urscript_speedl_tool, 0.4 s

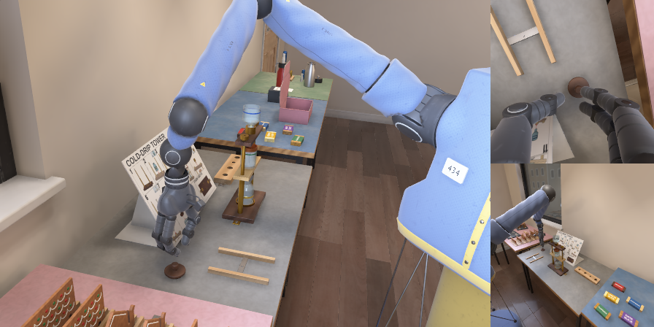R -140 651 925, 2 100 1, -61 2 -80, 26, tips 0 -25 176, 15 24 178, -15 24 178. Base. Camera 744, 2 40 91, 100 -6 0

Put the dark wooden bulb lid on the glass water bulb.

speedl(in_tool([0.001, 0.020, 0.027, 0.00, 0.00, -0.01]), a=5)
rq_move(212)
set_thumb([0.000, 0.000, 0.000])
set_index([0.000, 0.000, 0.000])
set_middle([0.000, 0.000, 0.000])
set_base([0.000, 0.000, 0.000])
